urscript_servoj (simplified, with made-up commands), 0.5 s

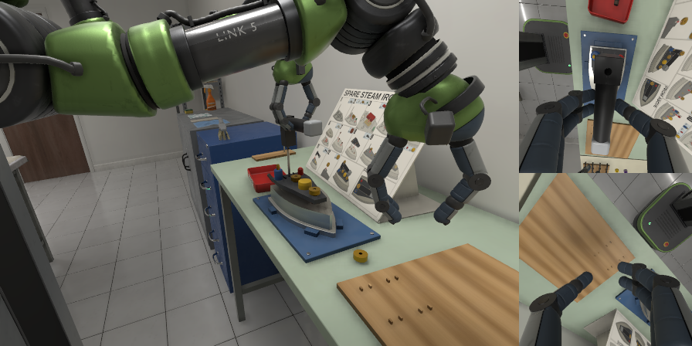R joints 12 0 102 -20 -67 -149, 507 -343 174, 0 0 -100, -76 65 0, 35, tips 0 -27 146, 12 25 146, -12 26 146. L joints -26 8 101 -11 -71 -153, 533 11 226, -2 -11 -99, 100 -2 -2, 22, tips 0 19 144, 12 -20 146, -12 -21 147. Torso joints 820. Base. Camera 235 -558 344, 31 89 -35, 93 -35 -8
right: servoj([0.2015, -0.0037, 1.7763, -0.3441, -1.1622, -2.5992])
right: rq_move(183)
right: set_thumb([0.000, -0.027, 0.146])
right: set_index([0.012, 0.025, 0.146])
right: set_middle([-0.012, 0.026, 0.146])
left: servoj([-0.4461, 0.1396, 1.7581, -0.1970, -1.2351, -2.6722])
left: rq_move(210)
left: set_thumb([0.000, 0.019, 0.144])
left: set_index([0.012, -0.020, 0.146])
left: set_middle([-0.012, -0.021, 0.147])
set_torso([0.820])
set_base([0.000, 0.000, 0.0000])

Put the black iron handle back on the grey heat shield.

right: set_index([0.012, 0.026, 0.147])
left: servoj([-0.5041, 0.1647, 1.7051, -0.3125, -1.2548, -2.6488])
left: rq_move(240)
left: set_thumb([0.000, -0.001, 0.136])
left: set_index([0.012, -0.002, 0.140])
left: set_middle([-0.012, -0.001, 0.139])
